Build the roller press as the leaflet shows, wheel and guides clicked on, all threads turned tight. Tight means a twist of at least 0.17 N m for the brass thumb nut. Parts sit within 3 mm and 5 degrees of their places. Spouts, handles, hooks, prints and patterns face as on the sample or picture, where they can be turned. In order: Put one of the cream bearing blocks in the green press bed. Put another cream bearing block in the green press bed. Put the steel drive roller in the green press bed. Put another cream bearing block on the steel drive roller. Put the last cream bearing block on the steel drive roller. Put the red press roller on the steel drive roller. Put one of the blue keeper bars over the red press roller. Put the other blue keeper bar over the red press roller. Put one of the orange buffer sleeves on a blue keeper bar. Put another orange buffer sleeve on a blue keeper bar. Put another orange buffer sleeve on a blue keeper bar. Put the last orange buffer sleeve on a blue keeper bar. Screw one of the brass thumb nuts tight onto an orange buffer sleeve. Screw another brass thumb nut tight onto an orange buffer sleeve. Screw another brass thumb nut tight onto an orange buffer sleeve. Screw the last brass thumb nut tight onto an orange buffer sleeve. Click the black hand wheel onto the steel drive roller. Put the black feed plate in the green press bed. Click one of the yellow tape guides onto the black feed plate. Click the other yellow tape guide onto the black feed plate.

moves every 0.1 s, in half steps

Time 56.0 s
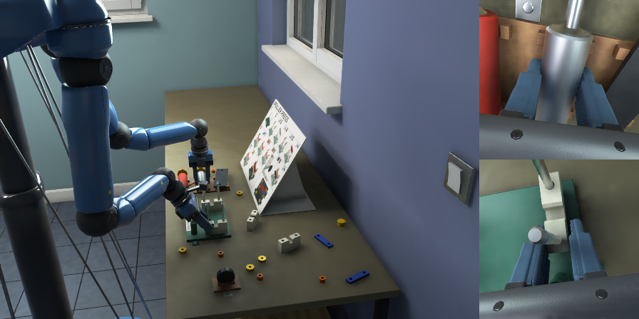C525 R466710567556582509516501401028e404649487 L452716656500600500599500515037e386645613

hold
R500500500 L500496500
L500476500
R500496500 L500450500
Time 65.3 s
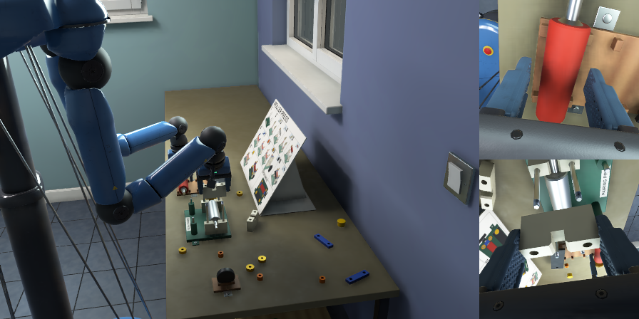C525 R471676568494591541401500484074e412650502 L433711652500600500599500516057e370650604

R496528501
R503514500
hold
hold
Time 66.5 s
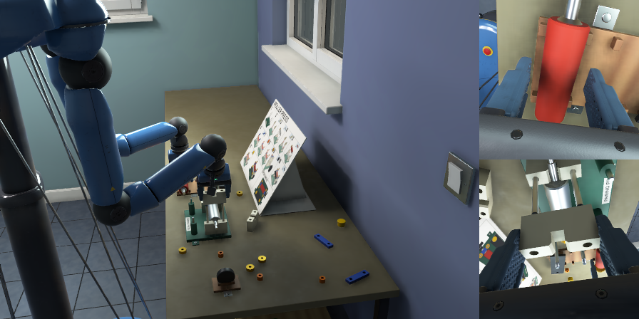C525 R470682568493591542401500485074e410650501 L433711652500600501599500516057e370650604

R499506499
R499508499
R500508500
R500506500
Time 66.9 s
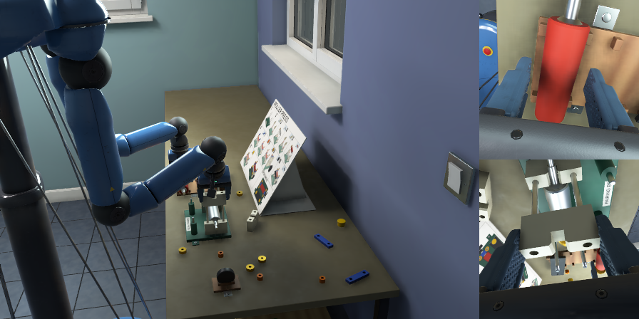C525 R470684568493591542401500485074e410650501 L433711652500600501599500516057e370650604

R497504500
R499502499
R500500497
R501500499
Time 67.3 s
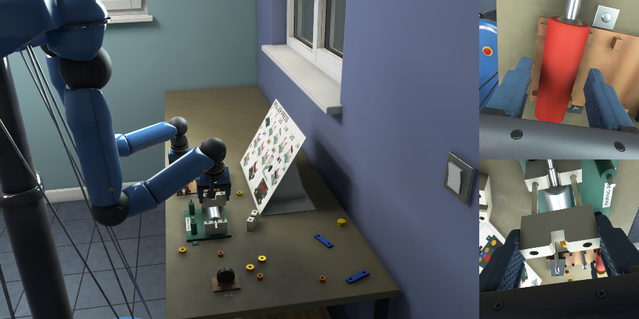C525 R470685568494591542401500485074e410650500 L433711652500600501599500516057e370650604

R503500500
R503500503
R500498503
R499500501
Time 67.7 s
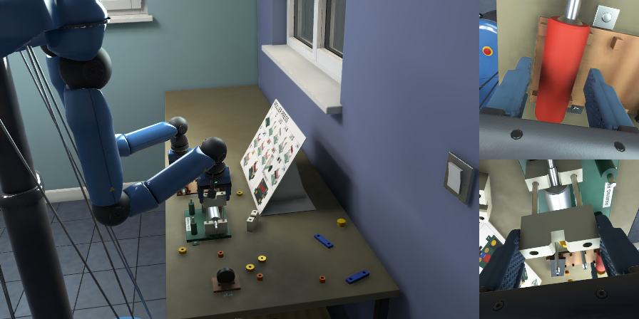C525 R470685568493591541401500485074e410650501 L433711652500600501599500516057e370650604

R500504500
R499506499
hold
hold
hold
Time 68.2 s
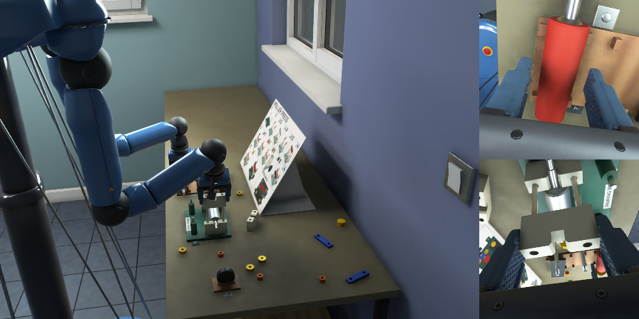C525 R470686568493591542401500485074e409650500 L433711652500600501599500516057e370650604

R500518500
R500538500
R500546500
R501546499
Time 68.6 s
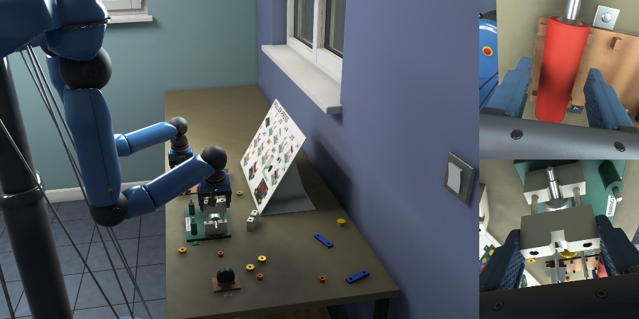C525 R470693568493591542401500485074e409650500 L433711652500600501599500516057e370650604

R500542500
R500536500500500500510
R500520500
hold
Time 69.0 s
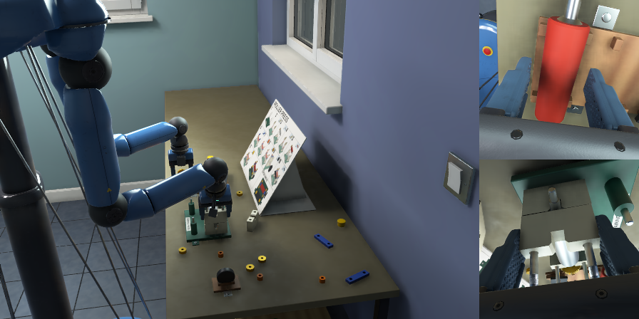C525 R470700568493591542401500484074e408650499 L433711652500600501599500516057e370650604

hold
hold
hold
R500496500
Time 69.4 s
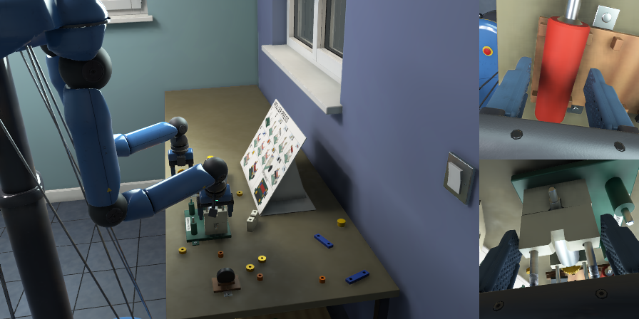C525 R470700568493591542401500485084e408650499 L433711652500600501599500516057e370650604

R500476500
R500452500
R500434500
R500426500
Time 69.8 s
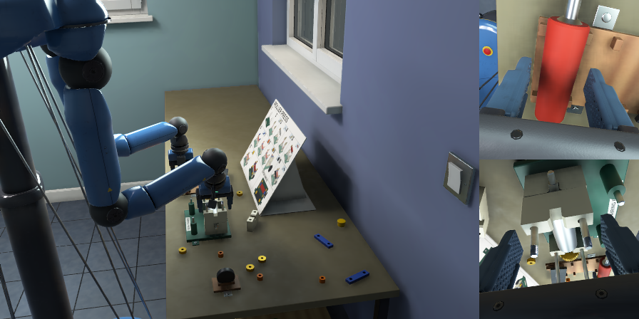C525 R470691568493591542401500485084e409650500 L433711652500600501599500516057e370650604

R506424503499502499500
R516432507497508500460
R540468517493516501460
R561510526489526503460
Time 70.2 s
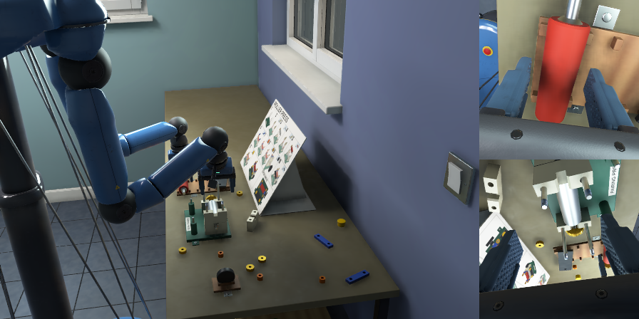C525 R475678570496592539400500491084e415650504 L433711652500600501599500516057e370650604

R572536532487530504500
R575548532487532502466
R577552531487534499500
R572554529489532497500
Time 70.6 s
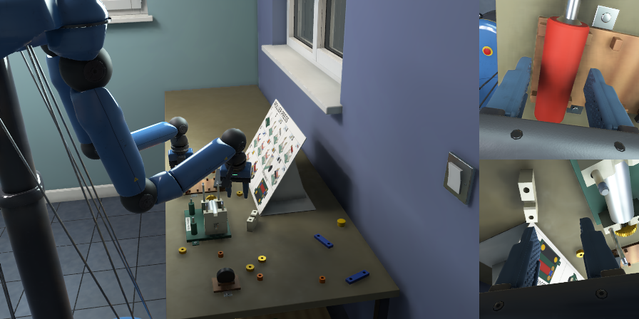C525 R492688577503595530401498516044e427648513 L433712652500600501599500516057e370650604

R560564525491526497500
R543570517494520497500
R523560508
R507544501
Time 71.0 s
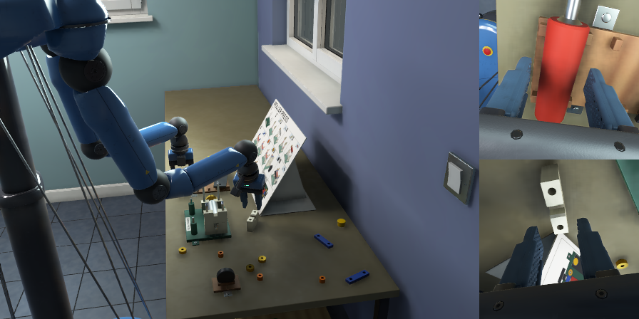C525 R501702581508597524405500530038e433645519 L433712652500600501599500516057e370650604

R500522497
R497506497
hold
hold
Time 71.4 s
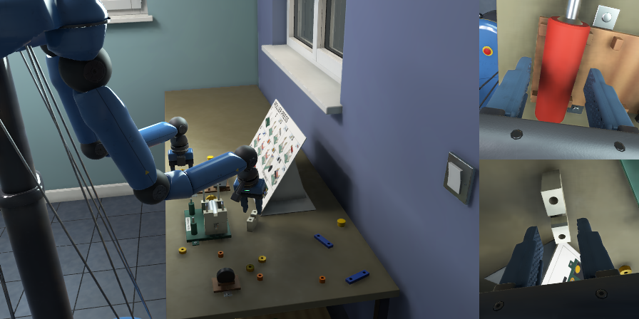C525 R501705581508597525405500530038e433645518 L433711652500600501599500516057e370650604

R500512500500502500500
R500526500
R499532499
R499530499
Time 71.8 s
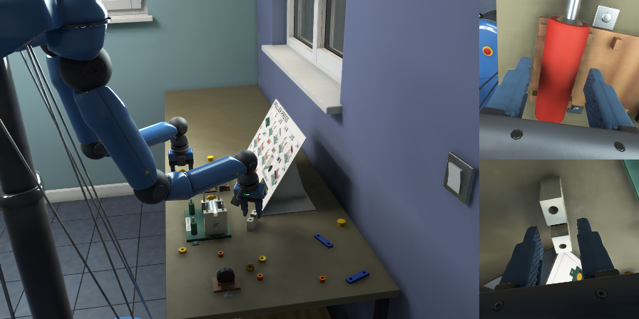C525 R501710581508597525405500531038e433645518 L433712652500600501599500516057e370650604

R500526500
R500522500
hold
R500502500
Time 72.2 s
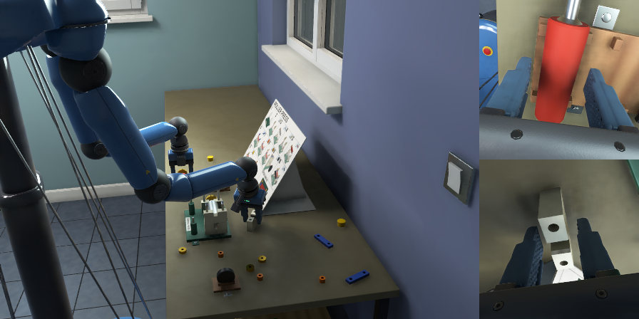C525 R501714581508597525405500531038e433645519 L433711652500600501599500516057e370650604

hold
R500500500500500500474
hold
hold
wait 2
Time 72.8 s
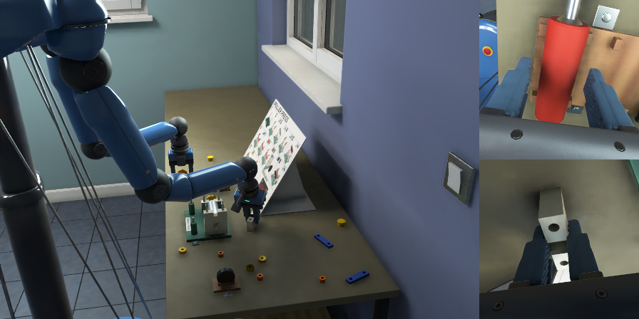C525 R501714581508597525405500531019e434645519 L433711652500600501599500516057e370650604

hold
hold
hold
R497486500
R496460501500502500490
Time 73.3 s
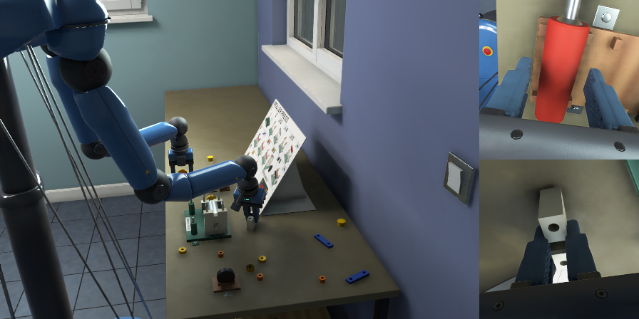C525 R501713581508597525405500531019e433645519 L433712652500600501599500516057e370650604

R489446509499510501500
R473446516497524503500
R462452521497532503500
R459456524497534503500
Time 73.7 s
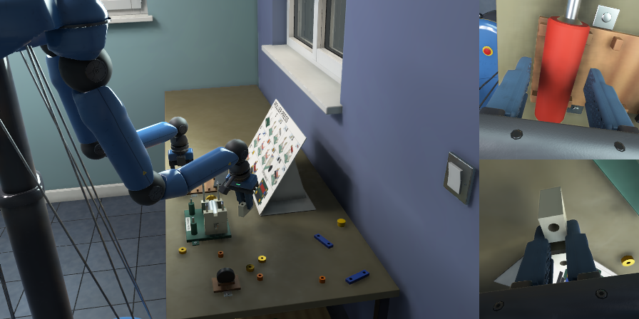C525 R495700585511597521413500549019e430646518 L433711652500600501599500516057e370650604

R461458526499536501500
R461460526499536501500
R459460524499536501500
R459458524499536501500
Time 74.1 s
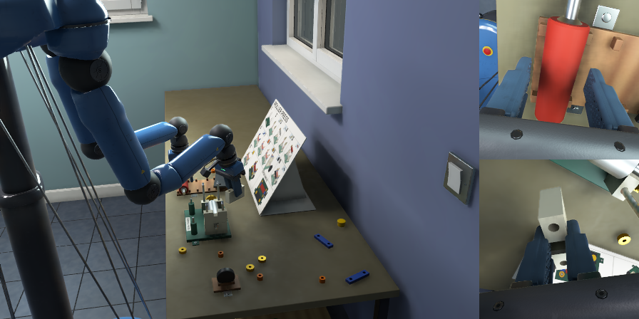C525 R486691590516597516430500571019e426647520 L433711652500600501599500516057e370650604

R459458524499536501500
R459460524500536500500
R459460524500536497500
R461458526500536497500
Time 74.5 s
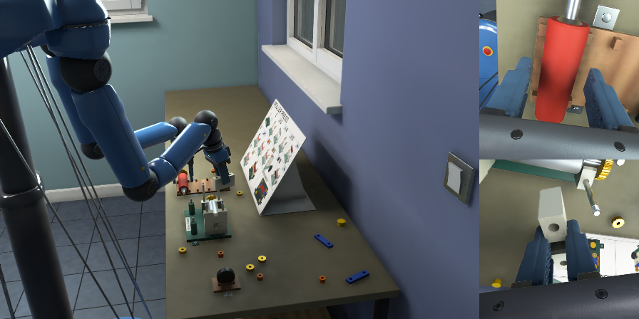C525 R477682596521597510452501588019e424646524 L433711652500600501599500516057e370650604

R461458526501536499500
R459460524501536499500
R462472524501534499500
R465494521501530499500
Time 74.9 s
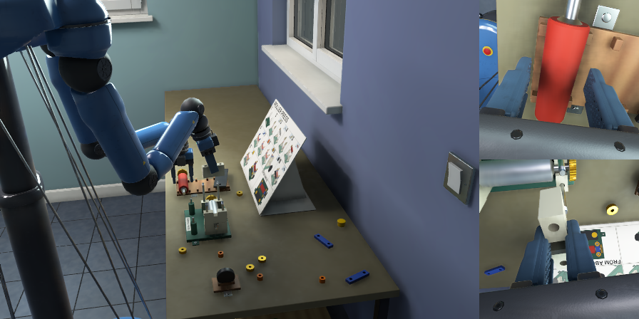C525 R469675601524597506475501597019e423645529 L433711652500600501599500516057e370650604

R475516514501522499500
R490532507501510499500
R499530501
R500514497
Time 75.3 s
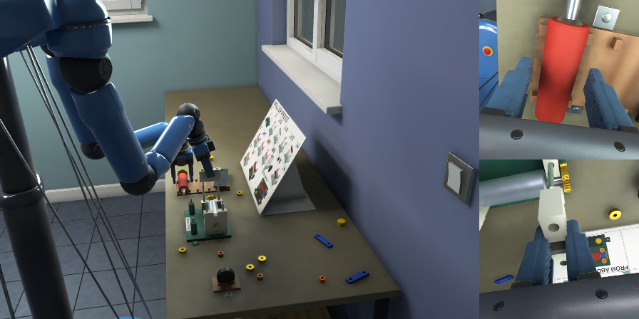C525 R466681603526597504485500599019e421645530 L433711652500600501599500516057e370650604

hold
hold
hold
R500500500
R501502501
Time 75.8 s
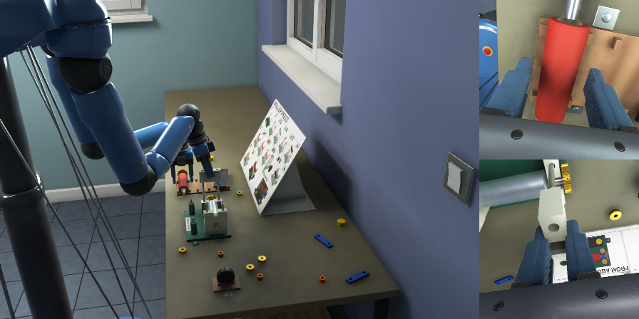C525 R466681603526597504485500599019e421645529 L433711652500600501599500516057e370650604

R501506501
R500508500
R499510499
R497510500
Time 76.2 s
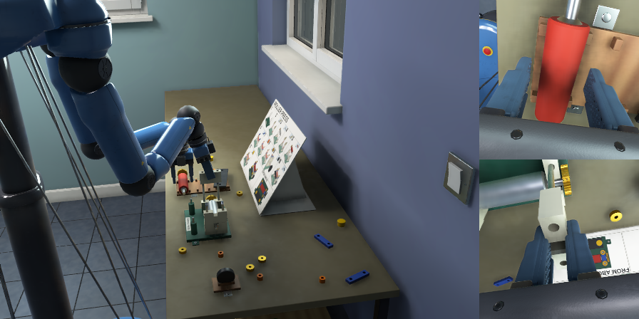C525 R466682603526597504485500599019e421645529 L433711652500600501599500516057e370649604

R500514500
R501514501
R500508500
R497502500
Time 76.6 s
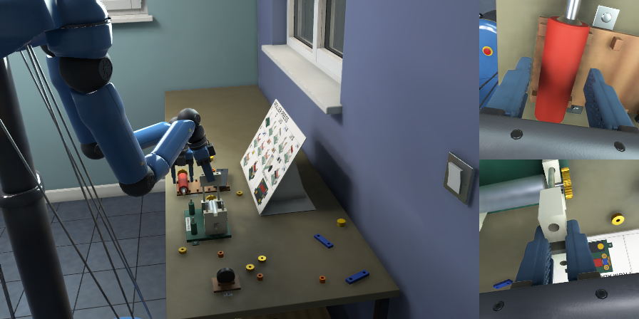C525 R466685603526597504485500599019e421645529 L433711652500600501599500516057e370650604

R497502500
R501502499
hold
R503502500
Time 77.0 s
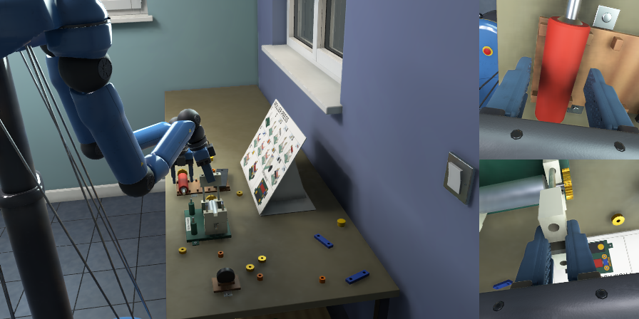C525 R466685603526597504484500599019e421645528 L433711652500600501599500516057e370650604

R501500504
hold
R500502503
R499504501
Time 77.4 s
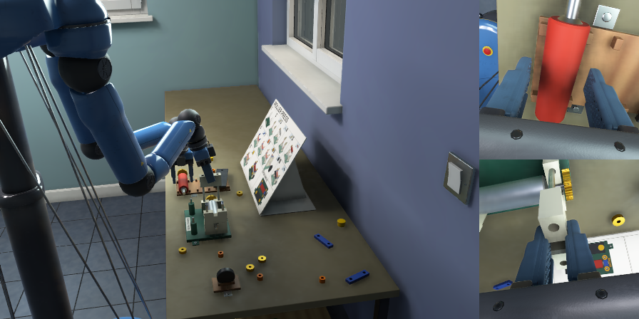C525 R466686603525597503485501599019e421645529 L433711652500600501599500516057e370650604

R500506500
hold
hold
hold
R499516501
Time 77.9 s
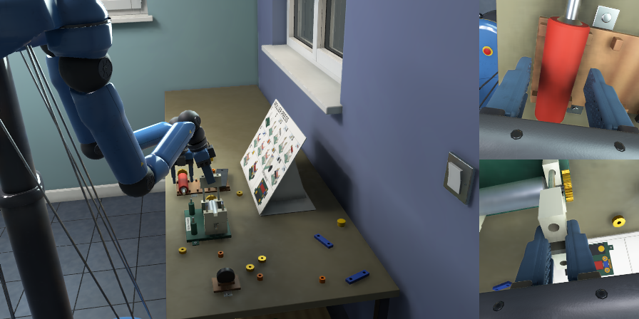C525 R466686603526597504484500599019e421645528 L433711652500600501599500516057e370650604

R499536501
R500546500
R500548500
R500544500
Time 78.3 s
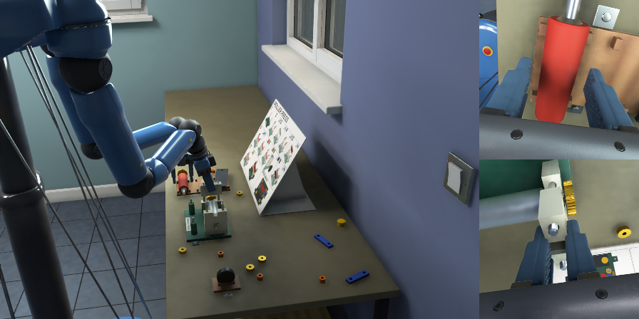C525 R466696603526597504484500599019e420646527 L433711652500600501599500516057e370650604

R500536500500500500510
R500520500500500500509
hold
hold
